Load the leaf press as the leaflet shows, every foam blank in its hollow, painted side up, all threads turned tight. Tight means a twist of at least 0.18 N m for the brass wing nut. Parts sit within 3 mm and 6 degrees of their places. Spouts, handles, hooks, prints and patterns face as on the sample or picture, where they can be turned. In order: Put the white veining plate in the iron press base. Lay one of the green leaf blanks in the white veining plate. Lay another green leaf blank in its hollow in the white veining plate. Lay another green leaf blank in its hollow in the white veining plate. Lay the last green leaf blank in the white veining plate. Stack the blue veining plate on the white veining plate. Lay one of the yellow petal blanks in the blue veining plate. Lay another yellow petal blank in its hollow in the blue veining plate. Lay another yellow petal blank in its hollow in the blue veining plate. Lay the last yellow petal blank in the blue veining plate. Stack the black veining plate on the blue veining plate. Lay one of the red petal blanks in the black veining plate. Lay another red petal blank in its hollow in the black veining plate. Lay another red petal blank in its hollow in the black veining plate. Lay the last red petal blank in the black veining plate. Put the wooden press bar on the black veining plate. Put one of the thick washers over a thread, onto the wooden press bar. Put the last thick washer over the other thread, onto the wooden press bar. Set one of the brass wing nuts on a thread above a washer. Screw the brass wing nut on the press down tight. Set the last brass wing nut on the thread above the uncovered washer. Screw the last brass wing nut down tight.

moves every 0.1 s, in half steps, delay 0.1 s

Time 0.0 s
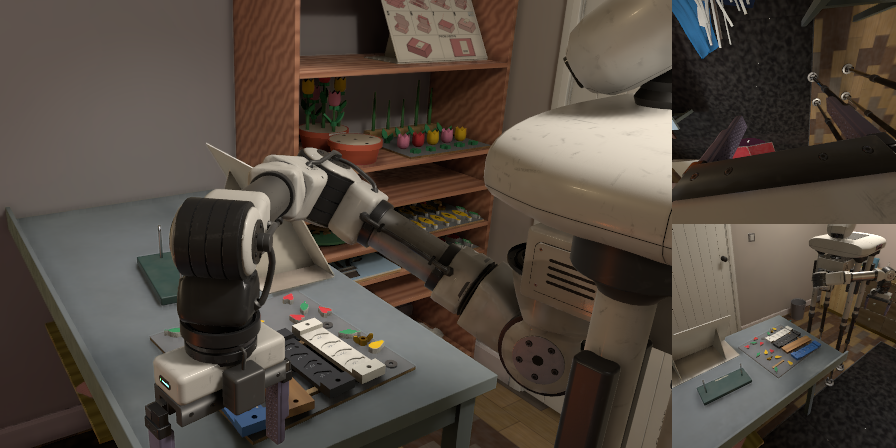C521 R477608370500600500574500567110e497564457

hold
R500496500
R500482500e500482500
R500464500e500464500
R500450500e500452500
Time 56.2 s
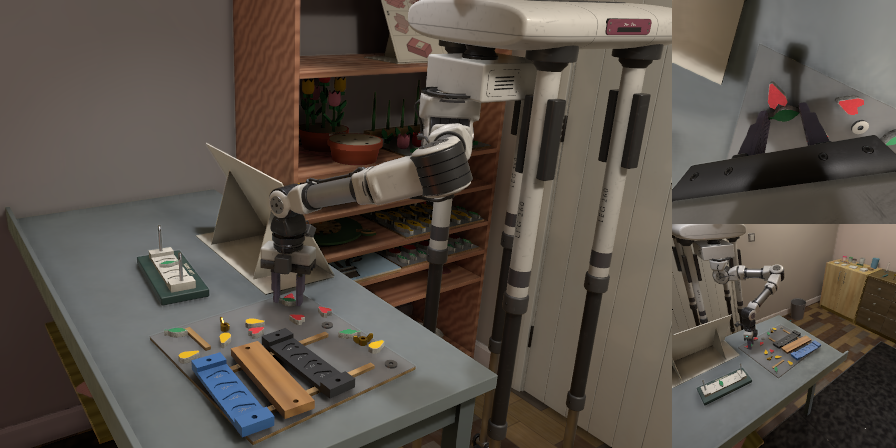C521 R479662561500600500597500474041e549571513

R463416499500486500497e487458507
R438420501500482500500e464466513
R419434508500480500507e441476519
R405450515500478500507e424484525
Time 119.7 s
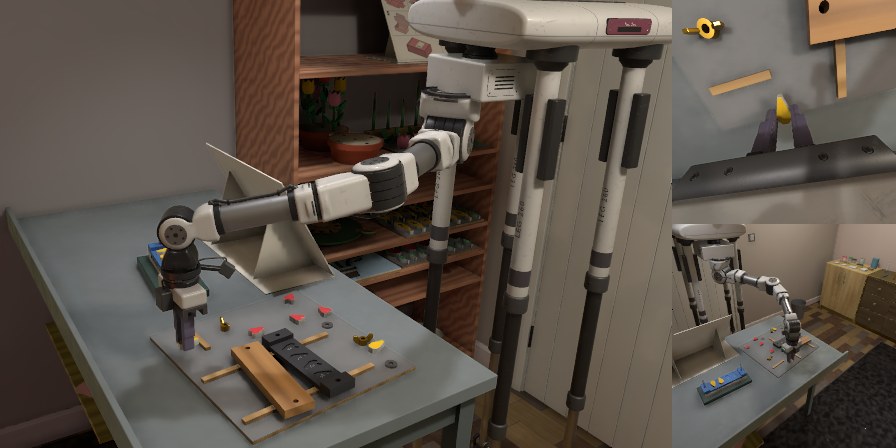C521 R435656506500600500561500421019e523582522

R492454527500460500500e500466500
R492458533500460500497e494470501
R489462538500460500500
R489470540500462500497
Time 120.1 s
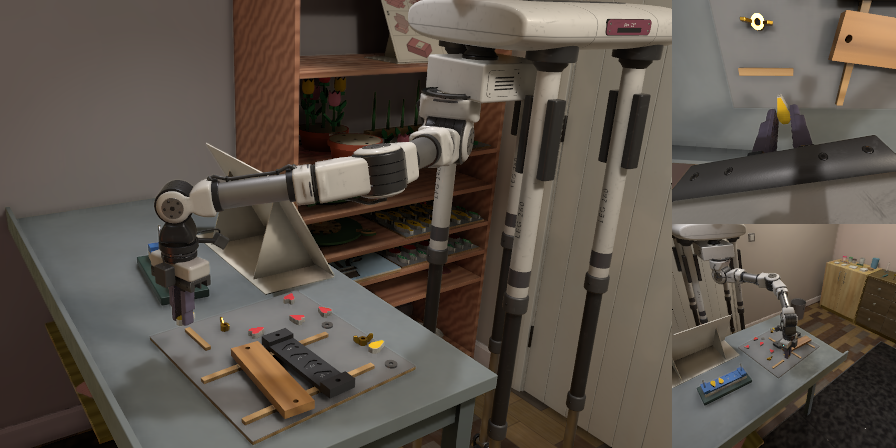C521 R433647512500600500581500441018e523575522

R487472540500462500500
R488476542502460500500
R486476545502460500497e490478509
R486480545500460500500
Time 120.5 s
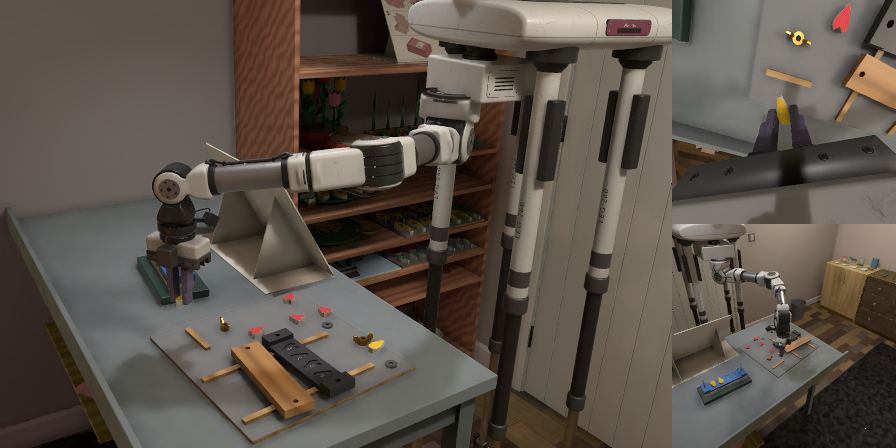C521 R431641520500600501594501466017e521572523

R486482545500462500500
R486484545500462500500
R488484544500460500500
R488486544500460500500
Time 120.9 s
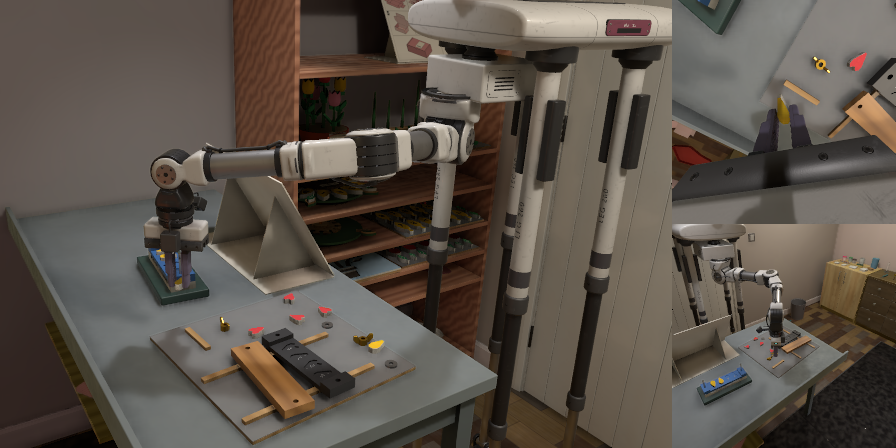C521 R428637531500600500600500497016e518568525

R488488544500462500500e484484512
R486490545502462500500
R487490547502460500500
R486490545500460500500
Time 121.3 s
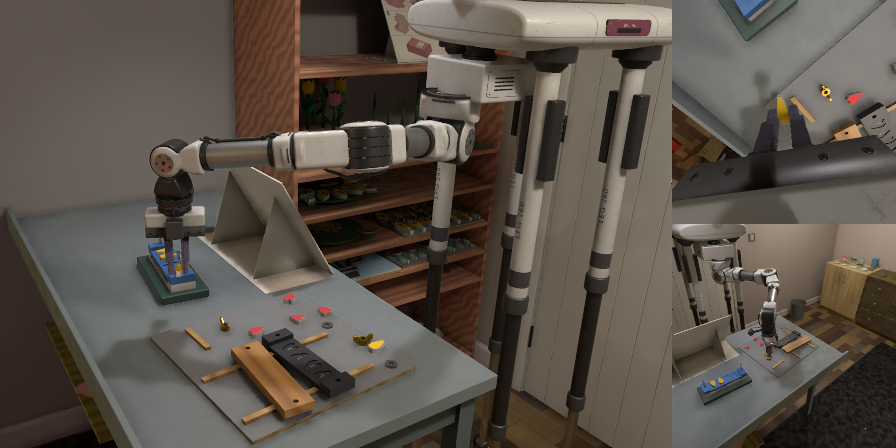C521 R426635539500600501598500521016e516566527

R486490545500460500500
R488490544500460500500
R488490544500462500500e480484517
R486490545500462500500
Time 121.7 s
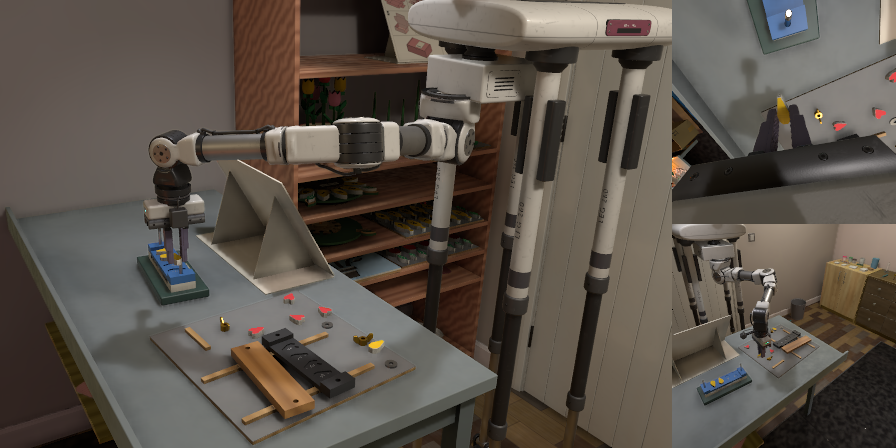C521 R423633548500600501588500548016e512565530

R486490545500460500500
R487492547500460500500
R488492544500462500500
R486492545500462500500e479486522
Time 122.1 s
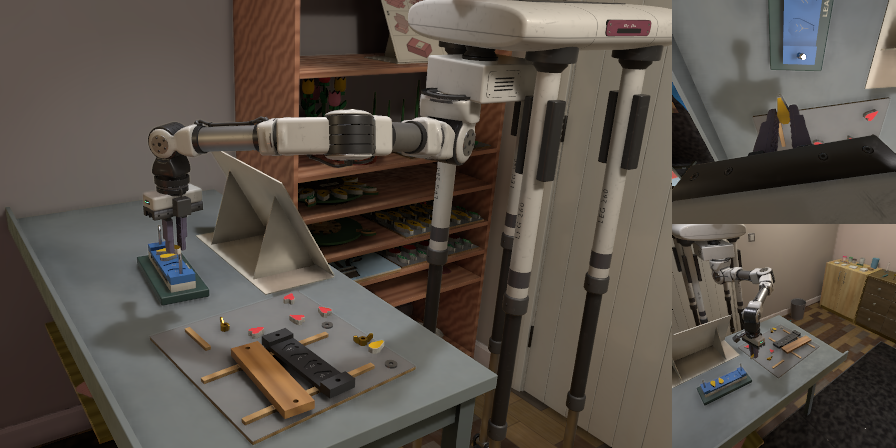C521 R420631558500600500569500572016e507562534

R486494545500460500500
R487494547500460500500
R487498547500460500500
R487498547500460500500
